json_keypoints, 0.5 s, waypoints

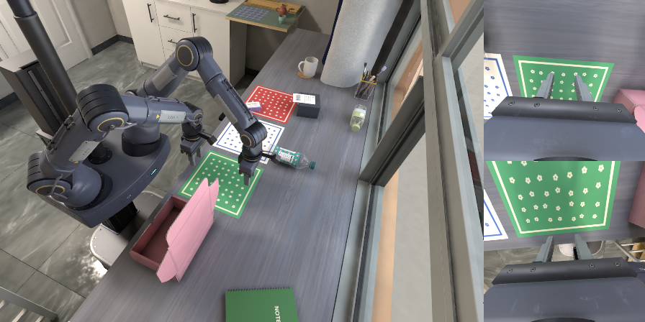R 316 168 92, 0 -1 -100, 5 -100 1, 40. L 545 190 85, 0 -1 -100, 6 -100 1, 40. Base. Camera 781 -393 891, -28 60 -75, 89 46 4
{"right": {"points": [316.4, 169.3, 211.8, 314.8, 198.3, 91.5, 318.0, 138.0, 92.1]}, "left": {"points": [545.2, 190.7, 204.6, 547.1, 159.8, 84.8, 543.6, 220.1, 84.5]}, "base": [0.0, 0.0, 0.000]}

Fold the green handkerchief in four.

{"right": {"points": [315.8, 178.5, 189.0, 314.5, 208.3, 68.9, 317.7, 148.0, 69.2]}, "left": {"points": [545.5, 190.7, 189.6, 547.5, 160.0, 69.7, 544.0, 220.2, 69.4]}}
